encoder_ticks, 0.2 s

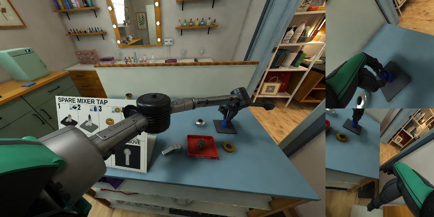R joints -4 29 24 146 37 -102 12, 380 -309 121, -1 -1 -100, 100 -1 -1, 96, tips 15 -12 123, 21 106 124, 4 106 125, -13 107 122, -28 104 102. L joints 86 -2 -87 48 47 -66 64, 682 -58 61, 0 0 -100, -100 -10 0, 17, tips 15 -30 125, 24 -62 125, 6 -60 126, -10 -41 64, -21 -40 57. Torso joints 271. Base. Head 27 32. Camera 150 41 488, 69 38 -61, 45 -89 -5
2007,2376,2321,3711,2470,891,2183,96,15,-12,123,21,106,124,4,106,125,-13,107,122,-28,104,102,3027,2022,1053,2596,2585,1292,2780,17,15,-30,125,24,-62,125,6,-60,126,-10,-41,64,-21,-40,57,271,0,0,2048,2355,2412

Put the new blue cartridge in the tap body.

2007,2376,2321,3717,2470,891,2183,96,15,-12,123,21,106,124,4,106,125,-13,107,122,-28,104,102,3031,2029,1056,2608,2586,1284,2781,2,16,-42,122,23,-58,124,6,-54,123,-10,-41,62,-20,-41,55,271,0,0,2048,2355,2412
